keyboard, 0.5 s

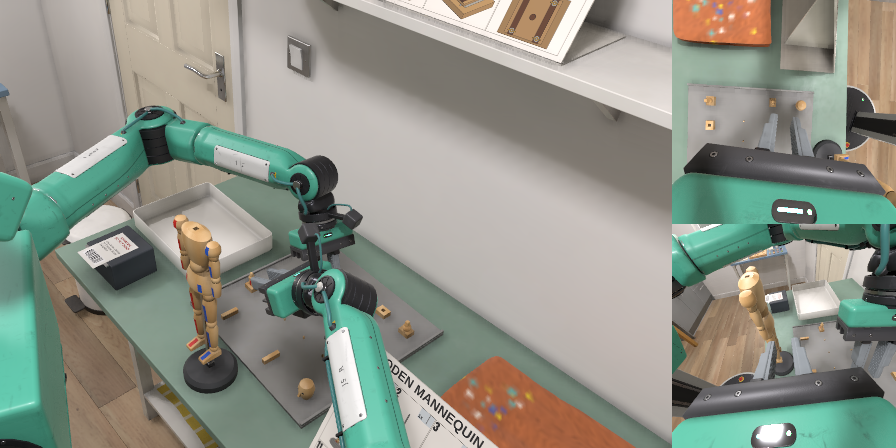R -82 696 775, -60 45 66, 74 0 67, 23. L 27 782 856, 18 92 -35, -84 -4 -55, 20. Base. Camera 1795, 3 60 80, 100 -5 0

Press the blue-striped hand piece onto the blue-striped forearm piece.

R> d55 r30 w27 i4 j4 L> d33 f100 s18 i8 q5 j4
